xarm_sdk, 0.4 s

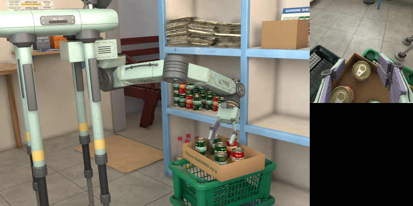R 558 -359 510, -59 -40 -70, -56 83 0, 73. Base. Camera -229 -1435 984, 41 88 -23, 90 -43 -5
arm.set_servo_cartesian([558.5, -359.4, 510.5, -179.8, -45.4, -146.2])
arm.set_gripper_position(519)
base.move(0.0, 0.0, 0.0)

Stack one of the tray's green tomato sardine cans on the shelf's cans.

arm.set_servo_cartesian([558.4, -359.4, 482.1, -179.8, -45.2, -146.0])
